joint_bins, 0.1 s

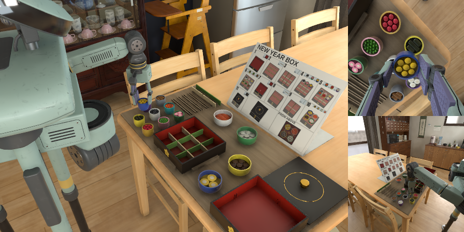R joints -118 97 75 117 77 99 122, 450 354 835, 2 -1 -100, -83 55 -2, 45. Torso joints 543. Base. Camera 241 -670 1523, 25 76 -60, 94 -34 -3

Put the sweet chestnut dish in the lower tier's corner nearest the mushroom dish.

136 130 128 134 125 124 114 80 128 128 128 128
